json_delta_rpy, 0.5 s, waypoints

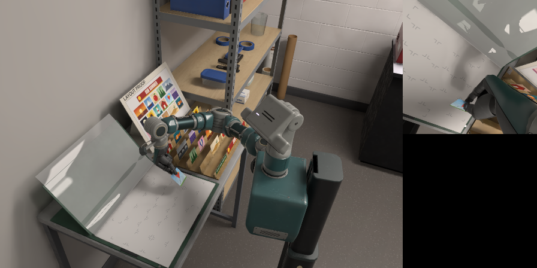R 433 -174 86, -72 11 -69, 65 -24 -72, 0, tips 15 39 125, 17 50 125, 6 44 67, -10 42 59, -21 40 53. Base. Camera 117 784 1084, 16 -77 -62, -97 -23 3

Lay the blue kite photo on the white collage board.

{"arm": {"position": {"x": 13.4, "y": 25.2, "z": -41.4}, "rotation": {"roll": 1.0, "pitch": 4.9, "yaw": 0.1}, "thumb": {"thumb_x": 0.9, "thumb_y": 6.5, "thumb_z": -1.9}, "index": {"index_x": 1.1, "index_y": -4.9, "index_z": -1.8}, "middle": {"middle_x": 0.0, "middle_y": 0.0, "middle_z": -0.1}, "ring": {"ring_x": -0.2, "ring_y": 0.2, "ring_z": -0.2}, "little": {"little_x": 0.4, "little_y": 0.0, "little_z": -0.1}}, "base": {"forward": -0.1, "left": 0.1, "turn_left": 0.0}}
